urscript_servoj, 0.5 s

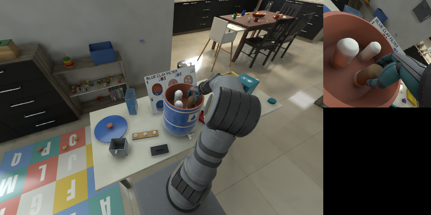R joints 66 12 21 109 34 38 -70, 414 -261 261, -2 -1 -100, 100 0 -2, 40, tips 13 13 104, 18 66 105, 4 65 105. Torso joints 539. Base. Head -25 48. Camera 11 125 779, 61 -28 -74, -42 -91 0
servoj([1.1578, 0.2139, 0.3667, 1.9010, 0.5993, 0.6689, -1.2243])
rq_move(128)
set_thumb([0.013, 0.013, 0.104])
set_index([0.018, 0.066, 0.105])
set_middle([0.004, 0.065, 0.105])
set_torso([0.539])
set_base([0.000, 0.000, 0.0000])
set_head([-0.4363, 0.8379])

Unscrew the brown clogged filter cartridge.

servoj([1.1266, 0.7054, 0.4594, 1.2271, 0.3073, 1.5168, -1.9867])
rq_move(176)
set_thumb([0.015, 0.043, 0.096])
set_index([0.017, 0.044, 0.100])
set_middle([0.004, 0.053, 0.102])
set_base([0.000, 0.000, -0.0002])
